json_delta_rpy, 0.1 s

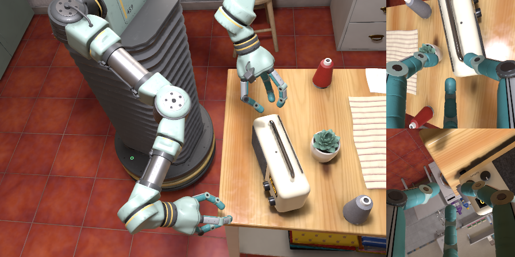R 577 -472 77, 65 45 -61, 21 67 72, 35, tips 0 -26 146, 22 12 147, -22 12 147. L 604 -192 242, 51 -30 -81, -63 -76 -12, 40, tips 0 29 147, 24 -14 147, -24 -14 147. Camera 723 -705 965, -32 43 -84, 90 42 -12

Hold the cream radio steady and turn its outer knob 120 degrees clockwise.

{"right": {"position": {"x": 4.9, "y": 5.9, "z": -0.3}, "rotation": {"roll": 4.0, "pitch": -0.8, "yaw": -1.5}, "grip": 0.25}, "left": {"position": {"x": 7.2, "y": -9.2, "z": -1.5}, "rotation": {"roll": -0.2, "pitch": -1.8, "yaw": -1.8}, "grip": 0.29}}
